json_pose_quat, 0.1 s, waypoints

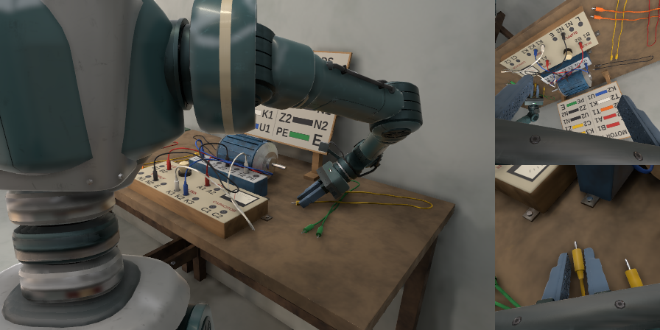R 426 -373 15, -6 76 -64, 100 7 0, 19. L 420 182 401, 32 -42 -85, 95 19 26, 110. Base. Camera -429 -255 456, 93 4 -37, 4 -100 0
{"right": {"position": [0.426, -0.373, 0.015], "rotation": [0.310, -0.617, -0.664, -0.288], "gripper": 0.019}, "left": {"position": [0.420, 0.182, 0.401], "rotation": [0.268, 0.634, 0.723, -0.054], "gripper": 0.110}, "base": [0.000, 0.000, 0.000]}

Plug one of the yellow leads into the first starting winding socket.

{"right": {"position": [0.426, -0.373, 0.012], "rotation": [0.310, -0.618, -0.663, -0.286], "gripper": 0.020}}
